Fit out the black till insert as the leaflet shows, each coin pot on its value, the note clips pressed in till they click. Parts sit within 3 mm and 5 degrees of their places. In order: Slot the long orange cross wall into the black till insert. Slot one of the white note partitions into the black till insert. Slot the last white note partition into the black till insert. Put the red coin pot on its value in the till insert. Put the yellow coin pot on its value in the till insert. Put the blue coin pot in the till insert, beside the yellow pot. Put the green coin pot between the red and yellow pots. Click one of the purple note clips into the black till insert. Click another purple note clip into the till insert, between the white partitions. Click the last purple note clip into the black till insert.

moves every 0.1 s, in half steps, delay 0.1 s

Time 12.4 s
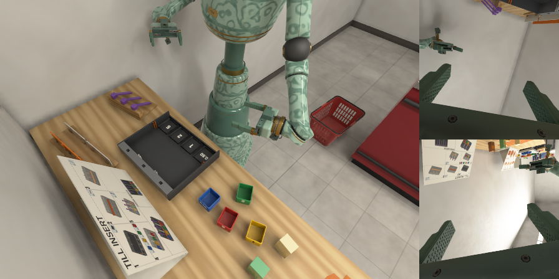C552 R459636487522506403597509523110e495608589 L533653401411507546454498411110e581611437

hold
B501501503
B504504512
B507508525
B510513537
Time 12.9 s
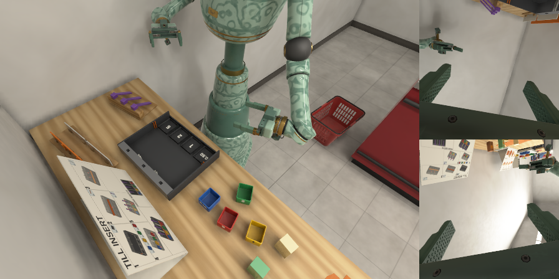C552 R460636483526506404596509526110e491608585 L537653399410507542458498409110e583611436

B514517547
B516520556
B518523565
B520525571
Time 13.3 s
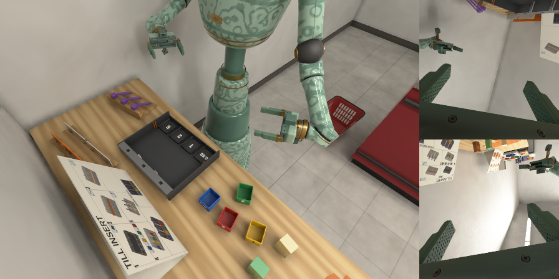C552 R465636459542506409590509542110e480608566 L555653389404507527473498404110e595611434

B521527575
B521528577
B521527576
B520526573
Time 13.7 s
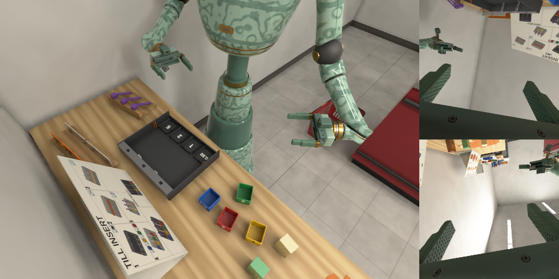C552 R480636429561506421578509562110e469608537 L583654382400507504496499400110e611611434

B519525569
B517522563
B515519554
B513516544
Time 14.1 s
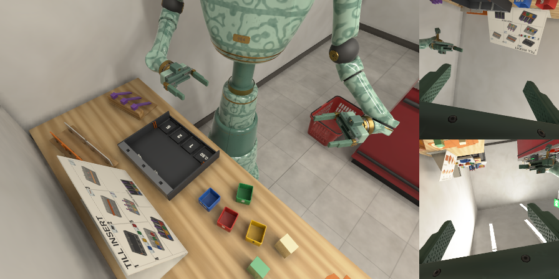C552 R497636407575506435565509576110e465608511 L607654381401507485515499401110e625611438

B510512534
B506508523
B503503511
hold
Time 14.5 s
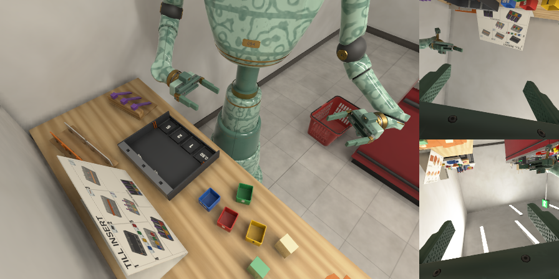C552 R505636399580507440559509580110e466608501 L617654381403507477523499403110e630611440

hold
hold
hold
hold
